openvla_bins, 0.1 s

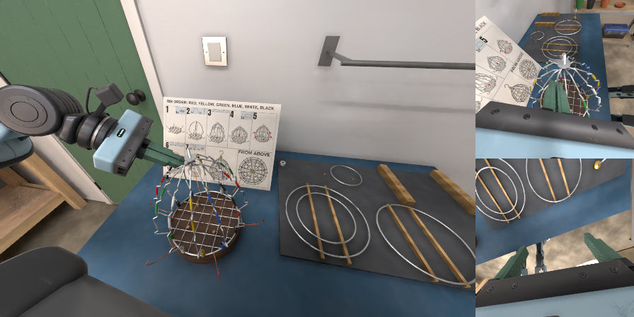R 415 117 155, 0 77 64, 95 21 -24, 110. L -127 7 335, 81 39 44, -9 83 -56, 2. Base. Head 18 40. Camera 465, 0 -77 -64

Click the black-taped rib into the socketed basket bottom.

128 128 128 128 128 128 255 128 128 128 128 128 128 29 128 128 128 128 128
